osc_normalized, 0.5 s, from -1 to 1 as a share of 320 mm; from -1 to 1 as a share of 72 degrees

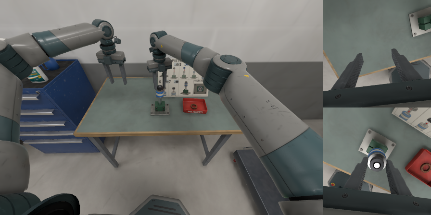R 725 110 992, -1 0 -100, 49 -87 0, 44. L 681 349 1035, 0 0 -100, -1 -100 0, 70. Base. Head 8 45. Camera 137 14 1411, 69 10 -71, 14 -99 0

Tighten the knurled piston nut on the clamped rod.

[0.000, 0.000, 0.000, -0.001, 0.001, 0.004, 0.68, 0.000, 0.000, 0.000, 0.000, 0.000, 0.000, -0.09, 0.000, 0.000, 0.000, 0.000, 0.000]
